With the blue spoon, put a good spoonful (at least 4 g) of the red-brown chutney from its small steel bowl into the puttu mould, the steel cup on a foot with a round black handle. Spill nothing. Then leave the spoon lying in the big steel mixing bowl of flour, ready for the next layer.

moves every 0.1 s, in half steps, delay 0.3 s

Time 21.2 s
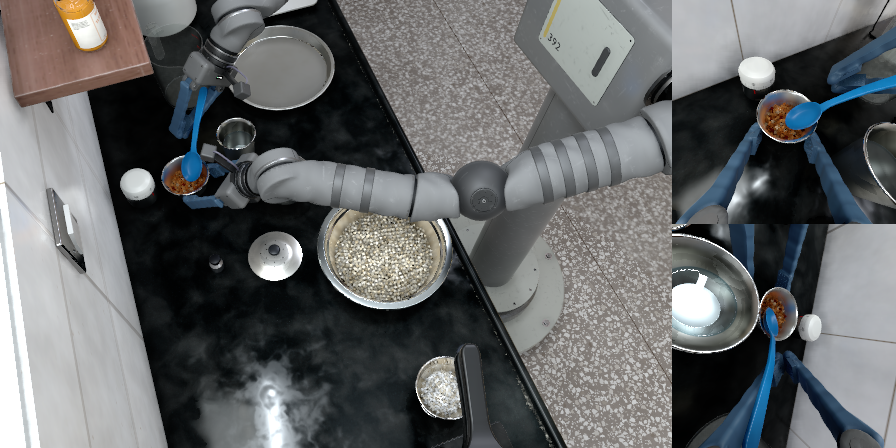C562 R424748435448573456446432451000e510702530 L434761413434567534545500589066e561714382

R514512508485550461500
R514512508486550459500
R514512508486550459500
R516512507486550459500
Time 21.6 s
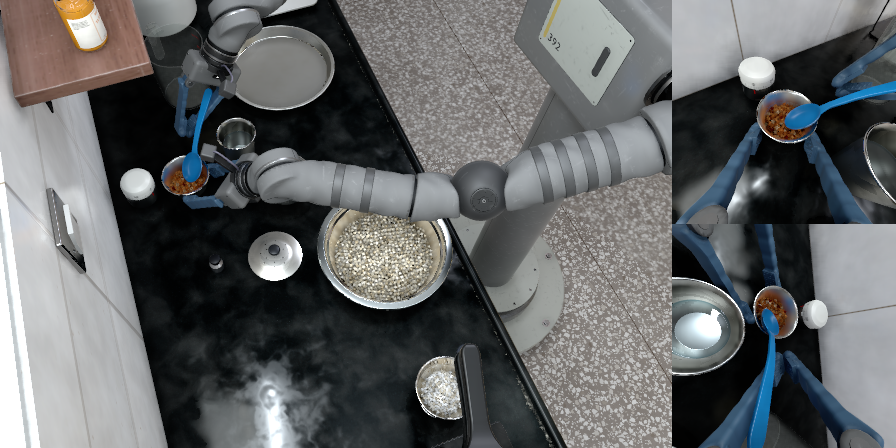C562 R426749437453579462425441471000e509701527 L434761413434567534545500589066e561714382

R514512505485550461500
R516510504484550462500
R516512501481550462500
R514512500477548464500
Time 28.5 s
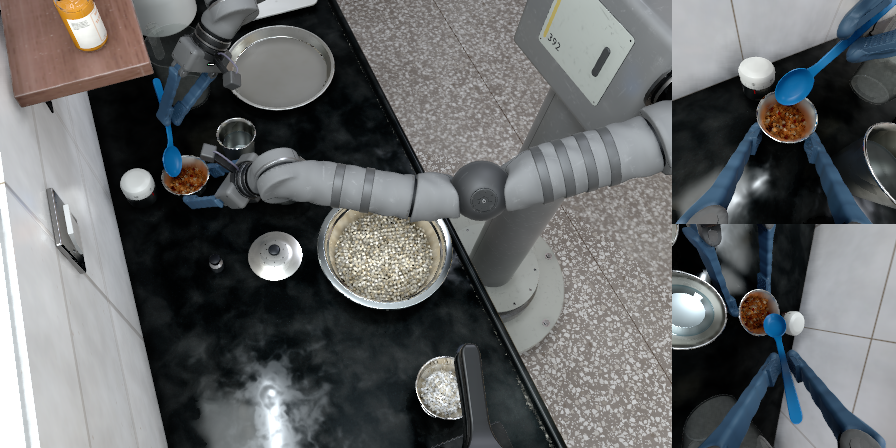C562 R422734433446575461450434443011e507692525 L434761413434567534545500589066e561714382

R497500500500494503500
hold
hold
hold
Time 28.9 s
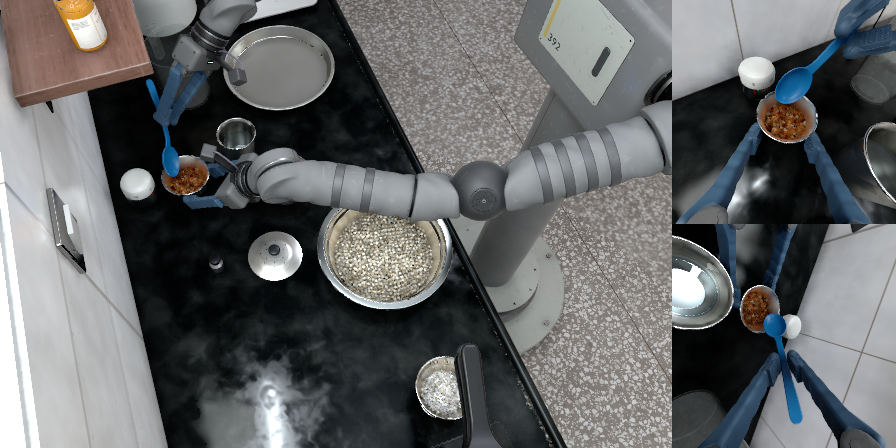C562 R421734432446571455465432435011e508694527 L434761413434567534545500589066e561714382

hold
R498512496489492509500
R496526493479484516500
R497540494478484515500
R497544497
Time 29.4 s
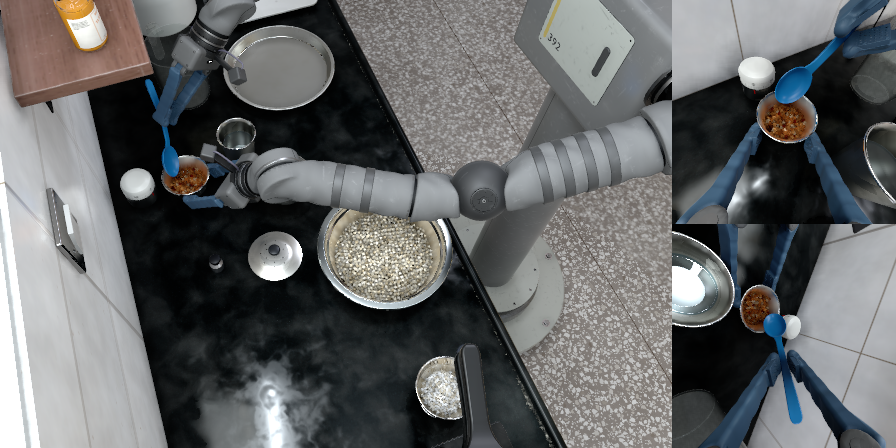C562 R420734432446571454466432435011e508694527 L434761413434567534545500589066e561714382

R499542499
R500538500
R500532500499500501500
R500524500
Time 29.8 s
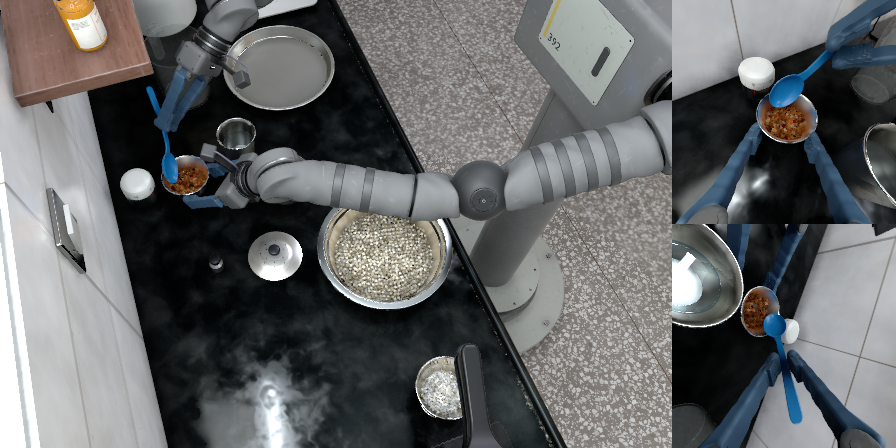C562 R420738431446562444475424440011e510701531 L434761413434567534545500589066e561714382

R502520504493500499500
R503516506486500498500
R509516508482500496500
R514514508480500498500
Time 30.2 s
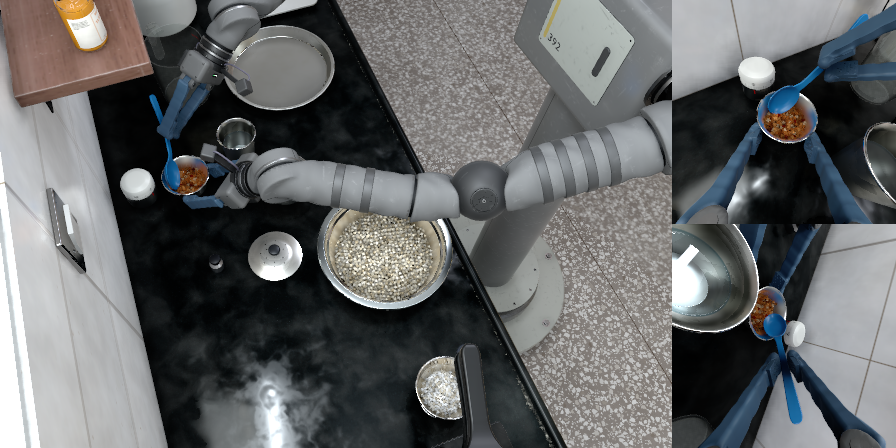C562 R420744431445561443476423441011e511704531 L434761413434567534545500589066e561714382

R521512509482500496500
R526510508484502496500
R530508506489502495500
R531506505493502493500
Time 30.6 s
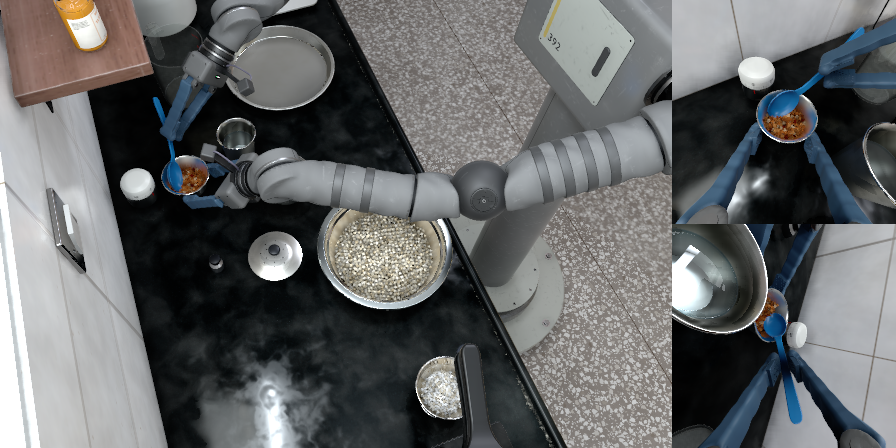C562 R421746432446557438475419447011e513707534 L434761413434567534545500589066e561714382

R531504505498508487500
R531502502502514477500
R525500499509526464500
R518500498512536453500
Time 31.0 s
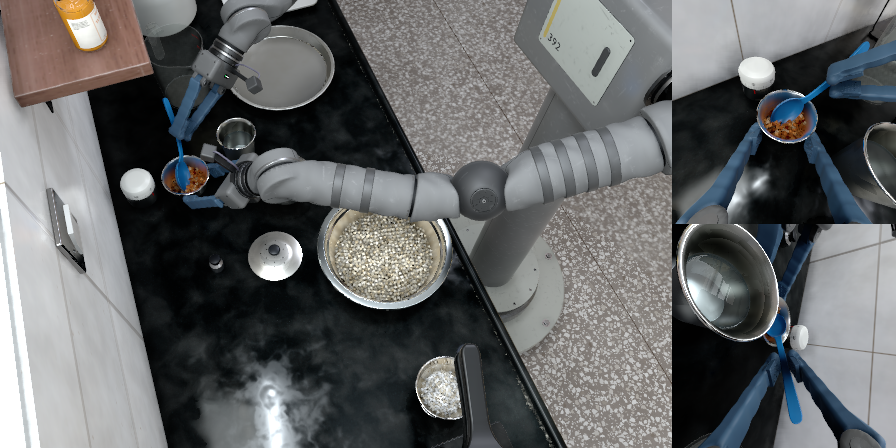C562 R426747433447554434472416454011e516710539 L434761413434567534545500589066e561714382

R513500495513548440500
R508500494511556433500
R506500494511562430500
R505500491508562430500
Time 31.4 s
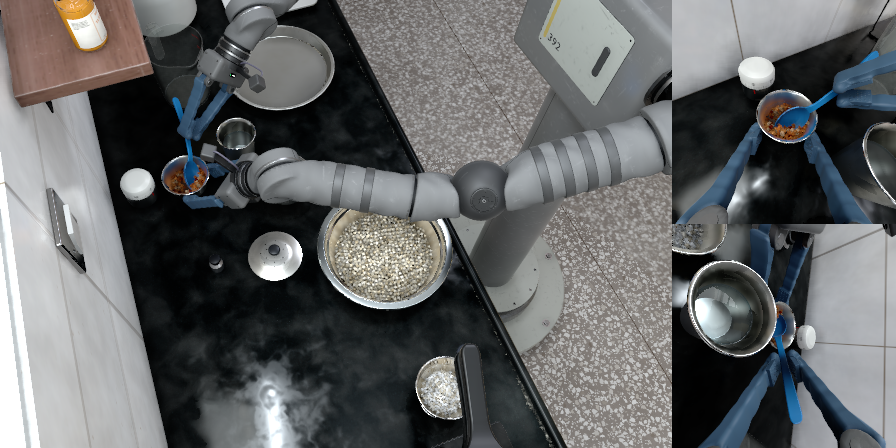C562 R429747433449563441455422456011e514707538 L434761413434567534545500589066e561714382

R504502493506558436500
R503502494502550443500
R501504499496542452500
R501506501491536458500
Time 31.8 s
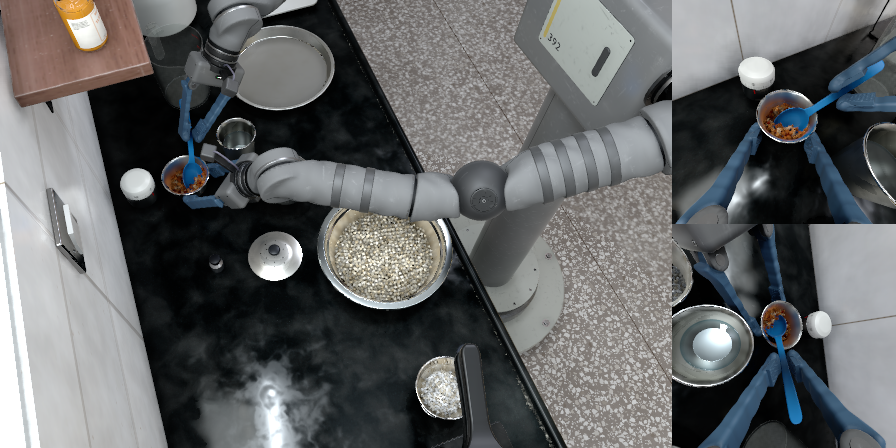C562 R430748433460582459420447472011e508700525 L434761413434567534545500589066e561714382

R502510504486530462500
R500510506482528466500
R493508513477522469500
R486506517474518475500
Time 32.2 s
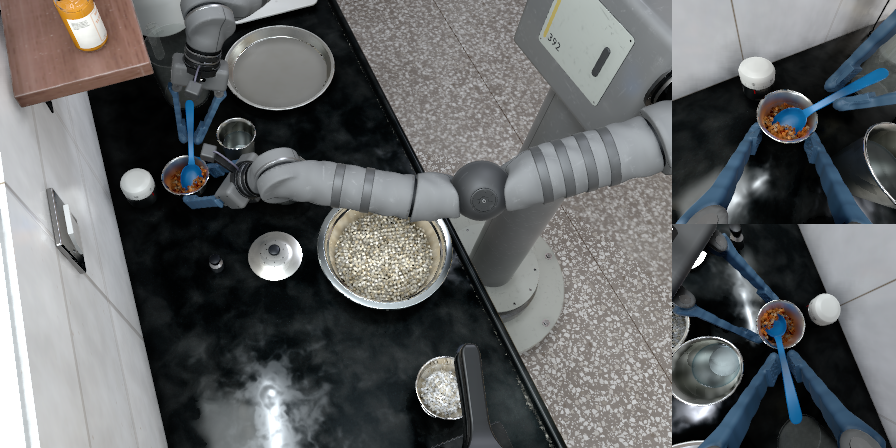C562 R430748432475591467404472495011e505695513 L434761413434567533545500589066e561714382

R483498520473512482500
R488492519476508491500
R493484516477506498500
R496476513477504501500
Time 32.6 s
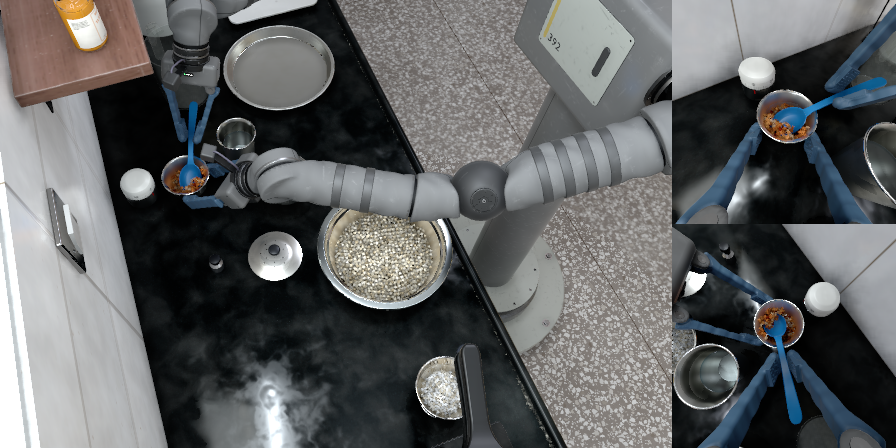C562 R430749434487591460401490510011e505696510 L434761413434567534545500589066e561714382

R497470511476504502500
R497466511473504502500
R499464510473506502500
R500464508473506502500
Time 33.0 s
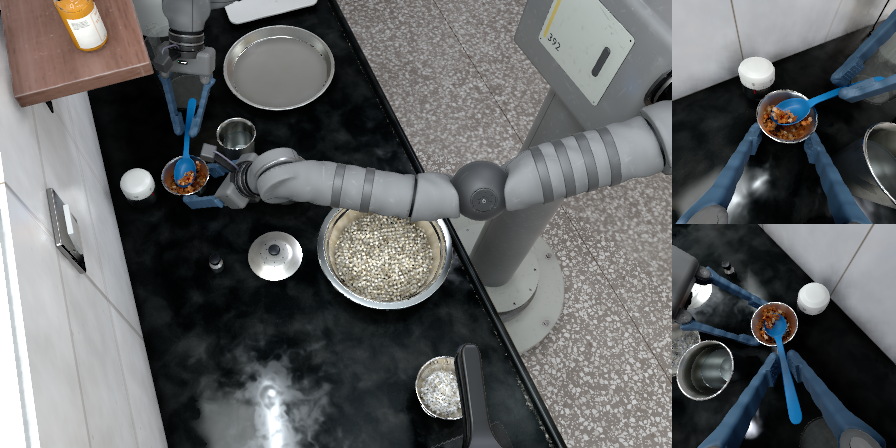C562 R428748436488585449401495515011e506698514 L434761413434567534545500589066e561714382

R499468507475506501500e514528535
R500474506477504501500
R500480503482504502500
R501486501487502502500
